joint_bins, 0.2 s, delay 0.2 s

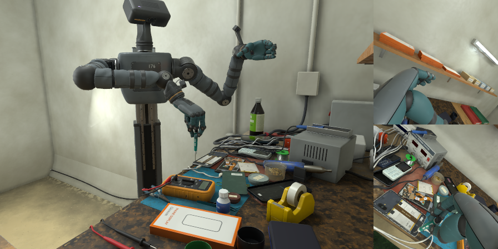R joints 84 8 -93 105 55 -61 57, 358 154 120, -3 6 -100, 64 77 3, 2, tips 14 37 124, 24 55 126, 6 53 125, -10 42 58, -21 41 53. L joints -27 48 86 131 88 -64 70, 322 388 411, 79 -56 -24, -61 -76 -23, 96, tips 15 12 123, 21 -106 124, 4 -106 125, -13 -107 122, -28 -104 102. Torso joints 688. Camera 1174 -46 342, -96 20 -22, 20 98 -1

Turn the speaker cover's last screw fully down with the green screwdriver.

124 110 129 124 117 85 177 0 128 128 128 128 128 128 128 128 128 128 128 128 128 128 128 128 128 128 128 128 128 128 255 128 128 128 128 128 128 128 128 128 128 128 128 128 128 128 128
